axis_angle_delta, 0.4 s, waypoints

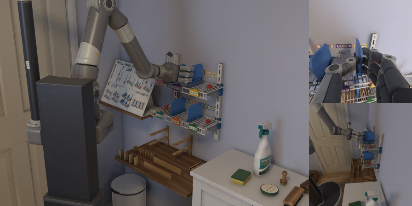R 598 -354 583, 73 -65 -20, -66 -75 2, 0, tips 0 -13 176, 30 10 178, 0 11 178, -30 11 178. Base. Camera -1366 -697 1131, 91 25 -34, 26 -97 0

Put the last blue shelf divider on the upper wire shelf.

position: 0.4 -0.4 -2.0; thumb: 0.0 2.8 -1.5; index: 0.0 -1.4 -0.6; middle: 0.0 -1.5 -0.6; ring: 0.0 -1.4 -0.6
base: 0.0 0.0 0.0
